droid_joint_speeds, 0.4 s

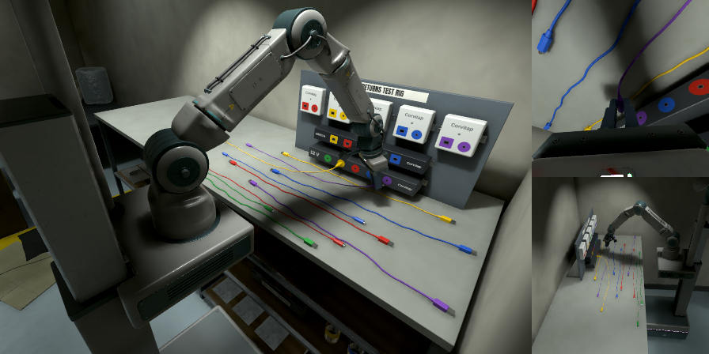R joints 12 47 -5 93 -10 23 31, 659 -197 68, 27 -21 -94, 61 80 -1, 12. Torso joints 594. Base. Camera -162 -503 551, 60 62 -51, 72 -69 2

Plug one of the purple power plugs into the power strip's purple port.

[0.62, -0.02, 0.67, 0.03, -0.22, 0.01, -1.02, 1.00, 0.001, 0.000, 0.000, 0.000]
